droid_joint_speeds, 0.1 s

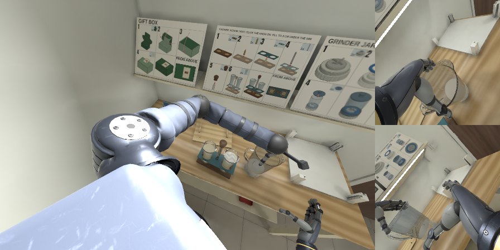R joints 17 35 -58 70 -134 -35 -96, 543 -132 131, 38 92 0, 92 -38 1, 96, tips 15 -36 106, 21 130 107, 4 130 108, -13 131 104, -31 125 84. L joints 65 26 -87 91 30 -72 79, 593 69 194, 0 -1 -100, -100 -7 0, 96, tips 16 27 115, 21 -115 118, 4 -112 122, -12 -111 120, -28 -107 100. Torso joints 918. Base. Head 55 50. Camera 94 63 776, 37 53 -76, 82 -57 0

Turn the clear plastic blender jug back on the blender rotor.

[0.01, 0.00, -0.01, -0.01, 0.00, -0.01, 0.01, 0.00, 0.000, 0.000, 0.000, 0.000, 0.000, 0.000, 0.000, 0.000, 0.000, 0.000, 0.000, 0.000, 0.000, 0.000, 0.000, 0.00, -0.01, 0.00, -0.02, 0.00, 0.00, 0.00, 0.00, -0.003, -0.027, 0.012, -0.007, 0.074, 0.021, 0.009, 0.080, 0.021, 0.000, 0.088, 0.024, -0.001, 0.008, 0.012, 0.000, 0.000, 0.000, 0.00, 0.00, 0.00]
